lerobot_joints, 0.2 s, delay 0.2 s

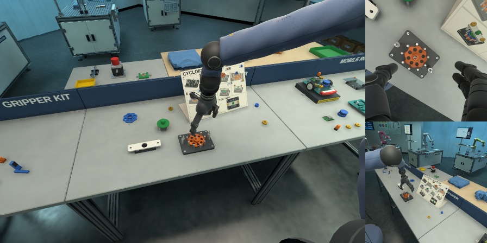R joints 113 43 -126 117 -63 -3 -146, 711 -259 143, 15 -2 -99, 59 -80 11, 131, tips 0 -78 177, 15 76 178, -15 76 178. Torso joints 788. Base. Head -13 44. Camera 138 -24 747, 70 -16 -70, -23 -97 0
{"j1.pos": 112.6, "j2.pos": 42.6, "j3.pos": -126.2, "j4.pos": 117.4, "j5.pos": -63.2, "j6.pos": -3.2, "j7.pos": -145.8, "grip.pos": 86, "thumb_x.pos": 0.0, "thumb_y.pos": -77.7, "thumb_z.pos": 176.8, "index_x.pos": 15.2, "index_y.pos": 76.3, "index_z.pos": 178.3, "middle_x.pos": -15.2, "middle_y.pos": 76.3, "middle_z.pos": 178.2, "t1.pos": 788.0, "forward.pos": 0.0, "left.pos": 0.0, "turn_left.pos": 0.0, "pan.pos": -13.1, "tilt.pos": 44.1}

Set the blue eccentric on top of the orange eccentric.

{"j1.pos": 109.1, "j2.pos": 53.8, "j3.pos": -126.7, "j4.pos": 125.9, "j5.pos": -59.3, "j6.pos": -37.5, "j7.pos": -138.6, "grip.pos": 68, "thumb_x.pos": 0.0, "thumb_y.pos": -66.9, "thumb_z.pos": 176.7, "index_x.pos": 15.2, "index_y.pos": 57.3, "index_z.pos": 178.1, "middle_x.pos": -15.2, "middle_y.pos": 57.3, "middle_z.pos": 178.0, "t1.pos": 787.6, "forward.pos": 0.0, "left.pos": 0.1, "turn_left.pos": 0.0, "pan.pos": -13.1, "tilt.pos": 44.1}
